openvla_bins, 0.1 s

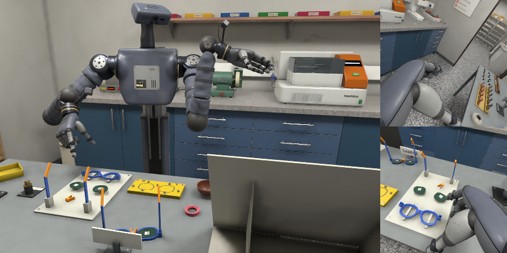R -380 77 959, 48 86 16, -21 29 -94, 72, tips 15 -12 123, 15 106 124, 6 44 74, -10 40 66, -21 39 59. L 266 -227 1018, 55 65 -53, -79 19 -58, 96, tips 15 12 123, 21 -106 124, 4 -106 125, -13 -107 122, -28 -104 102. Base. Camera 462, 0 -96 -29

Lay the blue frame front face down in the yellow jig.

128 131 127 128 128 128 178 128 132 129 128 124 129 128 128 128 128 128 128 128 128 128 128 130 126 127 126 133 255 128 128 128 128 128 128 128 128 128 128 128 128 128 128 128 128 128 128
